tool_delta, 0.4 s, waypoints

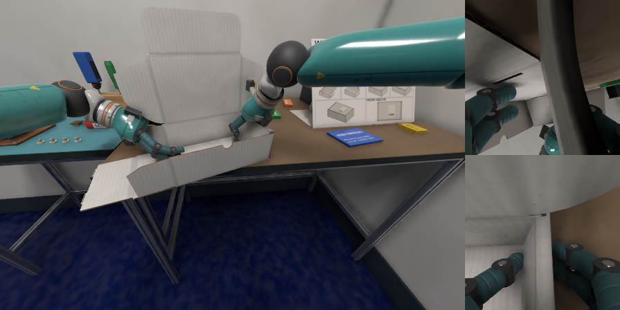R 38 218 441, -25 81 53, 90 0 43, 22, tips 0 -27 145, 12 12 146, -12 12 146. L -141 209 362, 86 50 11, 3 -27 96, 54, tips 0 36 146, 12 -35 146, -12 -34 147. Base. Head -6 35. Camera 1042, 0 57 82, 100 0 0

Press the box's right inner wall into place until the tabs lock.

R500500501500500500478t500525491i500480492m500481492 L509488511501501502485t500477494i500493502m500500500 B500500500
